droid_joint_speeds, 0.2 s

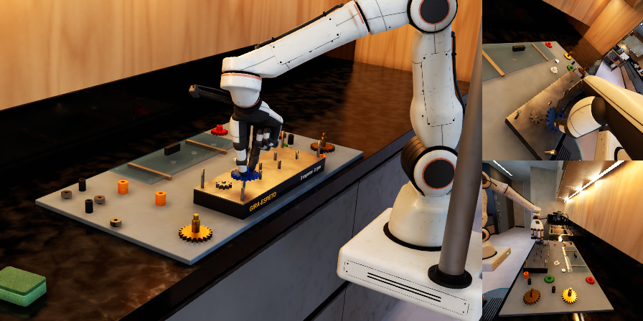R joints -35 3 116 -63 93 95, 476 127 120, 0 0 -100, 26 -96 0, 10, tips 21 51 177, 34 82 178, 9 82 178, -15 61 79, -31 60 72. Torso joints 526. Base. Camera -362 1471 736, 50 -79 -36, -83 -55 5

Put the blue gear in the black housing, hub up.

[-0.02, 0.01, 0.02, 0.00, -0.01, 0.15, 1.00, 0.000, -0.008, 0.002, -0.002, 0.007, 0.001, -0.004, 0.005, 0.000, 0.000, 0.000, 0.000, 0.000, 0.000, 0.000, 0.000, 0.000, 0.000, 0.00]
